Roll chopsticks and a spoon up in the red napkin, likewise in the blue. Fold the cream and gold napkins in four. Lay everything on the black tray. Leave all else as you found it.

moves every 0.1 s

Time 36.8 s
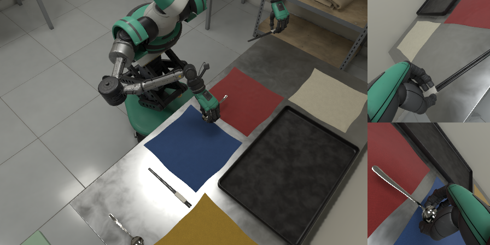C554 R528747436494599492582500442033t516524624i521570625m505575625r487573622l472570609e427718445 L620732565500600500455500589013t516466623i521437625m504437625r488439622l472439609e561705651

L494499489e507509495
L494501490
L495501490
Rt501504500i500496500m499499501r500498500l500498500 L495500491
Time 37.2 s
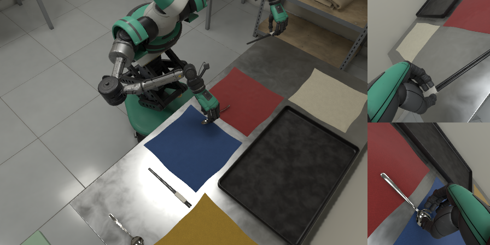C554 R528746436494599492582500442019t515534621i521568624m505569624r488571622l472570609e427717445 L618733561500600500454500589013t516466623i521437625m504437625r488439622l472439609e563708649

Rm499500501 L495499492
Rt500493503i500501501m499501502r500498500l500498500 L496499493
Rt500496503i500498501m500496501r500495500l500494500 L500499501
Rt500499502i500497501r500495500
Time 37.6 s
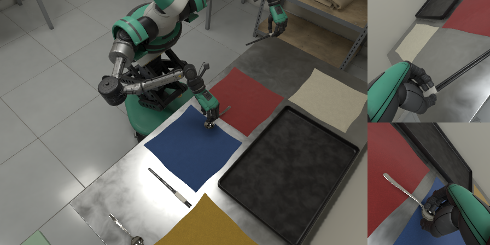C554 R528747436494599492582500442021t515530624i521565626m504567626r488566622l472565610e427717445 L617732559500600500454500589013t516466623i521437625m504437625r488439622l472439609e564709648

Rt500503500i500495500m500494500r500495500l500494500
Rt500505500i500494500m500494500r500495500l500494500 L500500500
Rt500505500i500494500m500494500r500495500l500494500
Rt500504500i500494500m500494500r500495500l500494500
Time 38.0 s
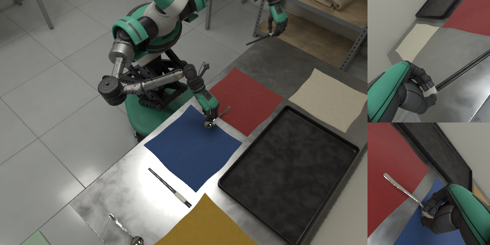C554 R528747436494599492582500442008t515536625i521558626m504560626r488560622l472557610e427717445 L617732559500600500454500589013t516466623i521437625m504437625r488439622l472439609e564709649

Rt500505500i500494500m500494500r500495500l501495500
Rt500505500i500494500m500494500r500495500
Rt500501500i500498500m500499500r500499500l500501500
R500499499500501499500t500492499i500509499m500508499r500507500l500511500 L499500491500499500500
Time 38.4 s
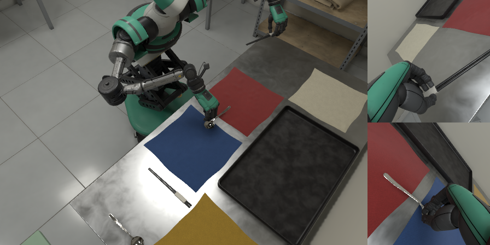C554 R528746436494599492581500442000t515539625i521553626m504555626r488556622l472555610e427717445 L617732559500600500454500589013t516466623i521438625m504437625r488439622l472439609e564709649

R501499498500502499500t500494500i500508500m500505500r500504500l500505500 L498500478500497500500
R501500497500503499500t500497500i500505500m500502500l500504499 L497501470500496500500
R501501497500503499500t500499500i500501500m500501500r500501500l500502499 L497501468500496500500
R501500497500503498500t500494500i500506500m500506500r500507500l500508500 L496502468500496500500
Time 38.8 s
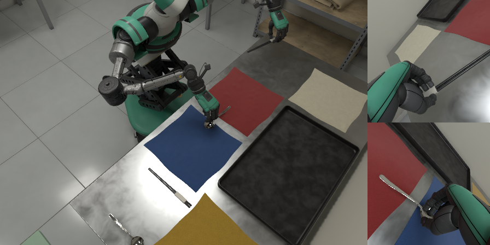C554 R528747435495600492579499439012t515534624i521560626m504560625r488561622l472562609e428718445 L616733546500600500449500586013t516466623i521438625m504437625r488439622l472439609e571715640

R501499497500503498500t500496500i500504500m500504500r500504500l500504500 L495502469500497500500
R501499497t500496500i500504500m500504500r500504500l500505500 L495502469500497500500
R501500498500502499500t500499500i500501500m500501500r500500499l500501500 L495502469500496499500
R501500498500503499500t500494500i500505500m500505500r500505500l500506500 L494503469500496499500
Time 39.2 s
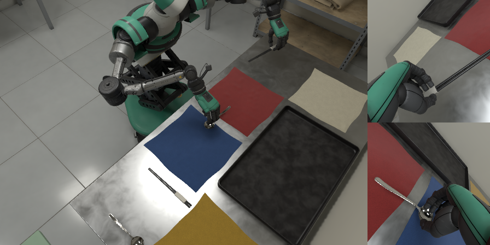C554 R529746434497600492577497436021t515529624i521565626m504565625r488565621l472568609e428718445 L614735533500600501445499583013t516466623i521438625m504437625r488439622l472439609e577721627

R500500498500502499500t500497500i500503500m500503500r500503500l500502500 L493503469499497500500
R500499497499502499500t500495500i500505500m500505500r500505500l500505500 L492504469499497500500
R501499497499502499500t500499500i500501500m500501500r500501500l500501500 L492504470500497500500
R501500498500501499500t500495500i500505500m500505500r500505500l500505500 L491503470500497500500
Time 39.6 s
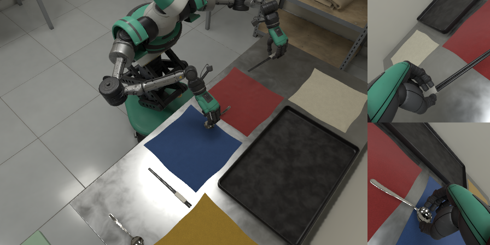C554 R529746432498600491575495434030t515524624i521570626m504570625r488570622l472572609e428718445 L611736519500600500441499581013t516466623i521438625m504437625r488439622l472439609e581724615

R501500498500501499500t500499500i500502500m500502500r500502500l500501500 L491504469500496500500e505501473
R501499498t500495500i500505500m500505500r500505500l500505500 L490504469500496500500
R501499498500501500500t500499500i500501500m500501500r500501500l500501500 L490504470499497500500
Rt500494500i500505500m500505500r500505500l500506500 L489505469499497500500
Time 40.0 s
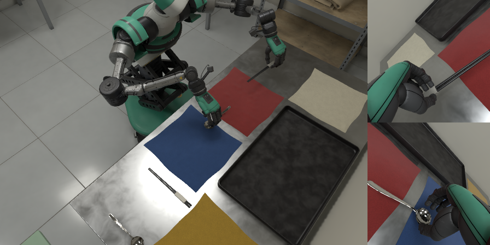C554 R530746431499600491574495432038t515521624i521574626m504574625r488574622l472576609e429718444 L607739505499600500437500577013t516466623i521437625m504437625r488439622l472439609e583725603

R501500499t500490500i500509500m500509500r500509500l501508500 L489504468500497500500
R501500498500500499500t500490500m500509500r500509500 L487505467500497499500
R502501498l500504500 L486506466499496499500
R501501498l500503500 L485507466499496500500
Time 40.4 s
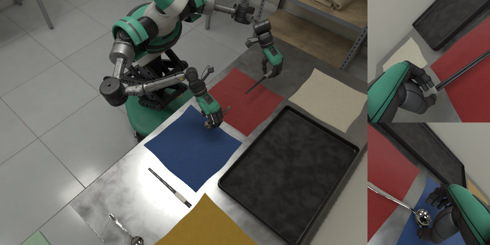C554 R531747431499600491574495432057t515511624i521583626m504583625r487583622l473584609e429718444 L602741491500600500433500574013t516466623i521437625m504437625r488439622l472439609e582726589

R501502499 L485507468500497500500
R501503499l500501500 L485508472500498500500
R501503499 L486507476500498500500
R500503499 L486508479
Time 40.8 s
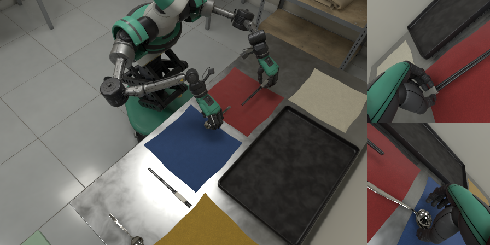C554 R531748430499600491574495432058t515510624i521583626m504583625r487584622l473586609e429719444 L595745479500600501430499572013t516466623i521437625m504437625r488439622l472439609e579726577

R500503500 L485508482e495500486
R500503500 L486509485499499500500e496500489
R500502501 L487509487
R500503501 L489510490
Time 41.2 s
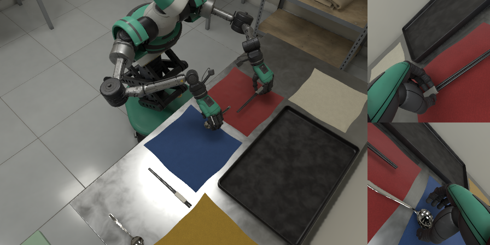C554 R531750430499600491574494432058t515510624i521583626m504583625r487584622l473586609e429719445 L590749472500600500430500571013t516466623i521438625m504437625r488439622l472439609e577727571

R500503500 L492509492
R500503500 L495507495
R500504500 L497506498
R500504500 L499505500
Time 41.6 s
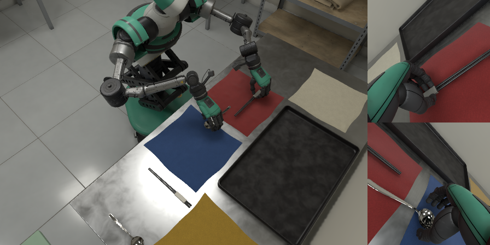C554 R531751430499600491574495433058t515510624i521583626m504583625r487584622l473586609e429720445 L588752470500600500430500571013t516466623i521438625m504437625r488439622l472439609e576728570

R499504500 L499505500
R499504500 L499504500
R500504501 L499503500
R500503501
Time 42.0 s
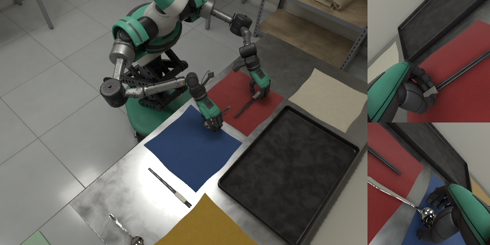C554 R531753430499600491574495432058t515510624i521583626m504583625r487584622l473586609e428721445 L588754470500600500430500571013t516466623i521438625m504437625r488439622l472439609e576729570

L500500500
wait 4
R500499500
hold
hold
hold
L500500501t500497500i500502500m500501500
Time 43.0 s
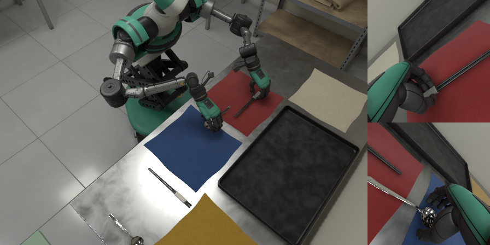C554 R531753430499600491574495432058t515510624i521583626m504583625r487584622l473586609e428721445 L588754470500600500430500571013t516466623i521437625m504437625r488439622l472439609e576729570

Lt500501500i500499500m500499500r500499500
R499500501
L499500500i500499500m500499500l500498500
Lt500501500i500498500m500498500r500498500l500497500
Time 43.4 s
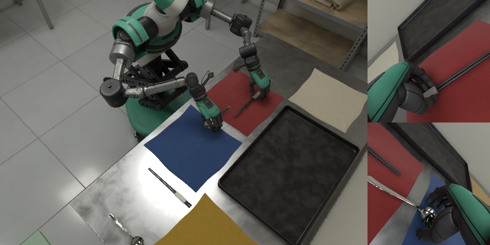C554 R531753430499600491574495432058t515510624i521583626m504583625r487584622l473586609e428721445 L588754470500600500430500571016t516467623i521436625m504436625r488438622l472438609e576729570

Lt500502500m500498500r500498500l500497500
Lt500503500m500498500r500496500l500497500
Lt500504500m500498500r500496500l500494500
Lt500505501i500498500m500497500r500495500l500493500
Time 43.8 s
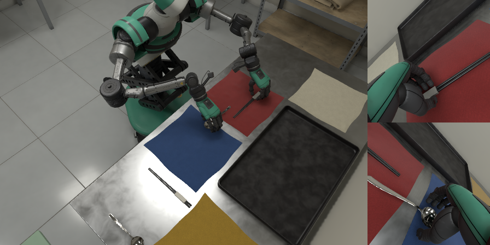C554 R531754430499600491574495432058t515510624i521583626m504583625r487584622l473586609e428721445 L588754470500600500430500571022t515471623i521434625m504434625r488434622l472433609e576730570

Lt500505501i500497500m500497500
Rt500502500i500499500m500498500r500498500l500498500 L500499500
Rt501505500i500498500 L500497500
Rt500502500m500498500r500498500 L501495500t500501500i500499500r500499500l501499500
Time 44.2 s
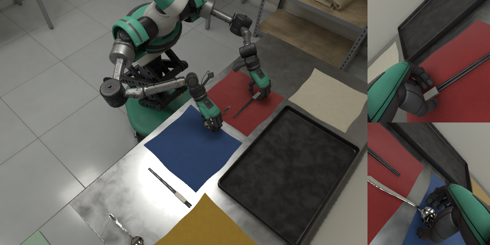C554 R531754430499600491574495432054t515513624i521581626m504582626r488582622l473584609e428721445 L588754470500600500430500571028t515475624i521432625m504431625r488431622l472429609e576729570

Rt500502500r500498500l500498500 L501492501t500501500
Rt500506499i500497499m500497499r500496500l500496500 L501489501m500499500l500499500
Rt500501500i500500499m500499500r500497500l500497500 L502488501
Rt500504500i500497500m500498500r500497500l500497500 L503488501t500501500i500499500
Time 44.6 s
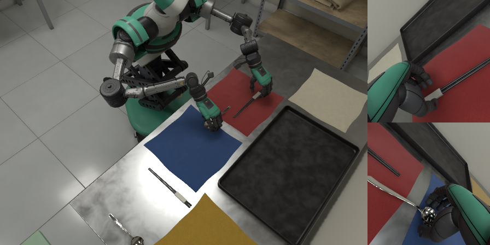C554 R531753430499600491574495432049t515516624i521580625m504580625r488579622l473580609e428721445 L588749470500600500430500571030t515475624i521431625m504430625r487430622l472428609e576728569

Rt500501500m500498500r500498500 L503488500
Rt500502500i500499500m500499500r500497500l500497500 L504489500t500502500i500499500m500499500r500499500l500499500
Rt500506500i500497500m500498500 L506491501t500501500
Rt500503500i500495500m500495500r500497500l500497500 L509493501t500502500i500498500m500499500r500498500l500498500
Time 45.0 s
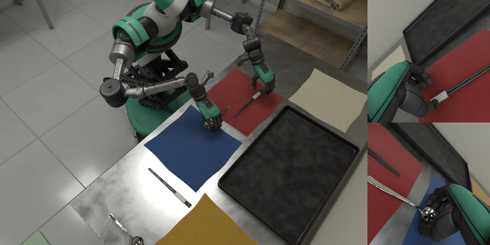C554 R531754430499600491574495432042t515520624i521576625m504578625r488576622l473577609e428721445 L591745471500600500430500571032t515477624i521430625m504429625r487429622l472427609e576726569

L515494501500499500500t500501500m500499500
Rt500502500i500499500m500499500r500497500l500497500 L519494500500498500500t500502500m500498500r500498500l500498500
Rt500508499i500499500 L523494500t500501500m500499500
Rt501510498i500498499m500500499r500498500 L526495499500498500500t500502500i499499500m500499500r500499500
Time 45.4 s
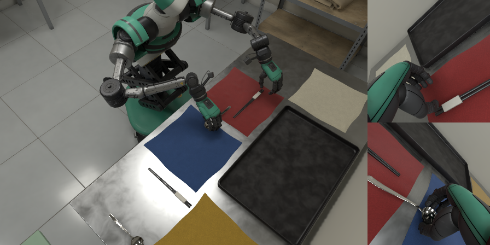C554 R531753430499600491574495432038t515523624i521573625m504577626r488572622l472574609e428721445 L600743471500600500428500570035t515478624i521428625m504428625r487427622l472425609e576723568

Rm500498499 L529495499t500501500m500499500
Rt500507499i500496499m500495499r500497500l500497500 L528496500500498499500
L518498500
Ri500497500r500497500l500497500
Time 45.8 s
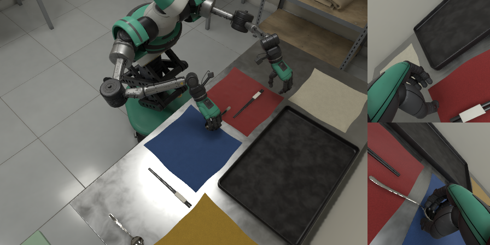C554 R531753430499600491574495432025t516531623i521570624m504572624r488569622l472571609e428721445 L609742471500600500427500568037t515479624i521427625m504427625r487427622l472425609e576721566

Rm500498500r500497500l500498500
Rt500498501l500498500
Rr500498500l500498500
R500498500t500499500l500498500
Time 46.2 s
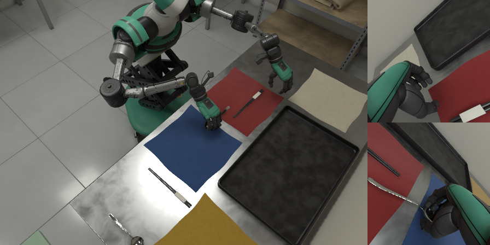C554 R531753430499600491574495432026t515529624i521569625m504571624r488567622l472569609e428721445 L609742471500600500427500568037t515479624i521427625m504427625r487427622l472425609e576721566

R499497500t500501500m500499501r500499500
R499496501l500499500
R500496501i500499500m500499500r500499500
R500497500t499499501i500501501m500498500r500498500l500497500
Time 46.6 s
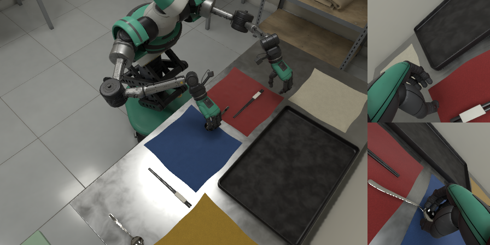C554 R531752430499600491574495432024t516530624i521568625m504570625r488565622l472568609e428720445 L609742471500600500427500568037t515479624i521427625m504427625r487427622l472425609e576721566

R500497500t499502501i500498501m500495500r500495500l500495500
Ri500497500r500495500l500494500
R500498500t500504500i500495500m500495500r500495500l500494500
Rt500505500i500495500m500495500r500495500l500494500
